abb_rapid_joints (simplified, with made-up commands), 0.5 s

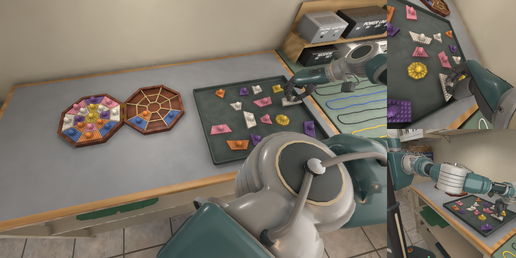R joints 91 130 -106 80 130 -61 -78, 142 -654 847, 1 -1 -100, 97 24 1, 7, tips 15 35 124, 25 56 125, 6 59 125, -10 40 61, -21 40 55. Torso joints 637. Base. Head -46 57. Camera 97 -57 1345, 38 -39 -84, -72 -69 0
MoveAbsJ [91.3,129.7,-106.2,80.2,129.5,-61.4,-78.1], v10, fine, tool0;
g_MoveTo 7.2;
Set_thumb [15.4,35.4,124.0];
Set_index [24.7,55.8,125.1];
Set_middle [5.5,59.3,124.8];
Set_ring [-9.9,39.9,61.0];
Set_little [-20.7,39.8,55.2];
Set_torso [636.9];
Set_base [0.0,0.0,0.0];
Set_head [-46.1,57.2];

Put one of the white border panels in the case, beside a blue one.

MoveAbsJ [89.1,130.3,-101.8,81.1,129.4,-63.6,-76.1], v60, fine, tool0;
g_MoveTo 0.0;
Set_thumb [17.1,49.7,119.4];
Set_index [22.3,48.6,122.3];
Set_middle [5.4,52.7,122.1];
Set_ring [-9.9,40.4,57.5];
Set_little [-20.8,39.7,52.9];
Set_head [-46.0,57.2];
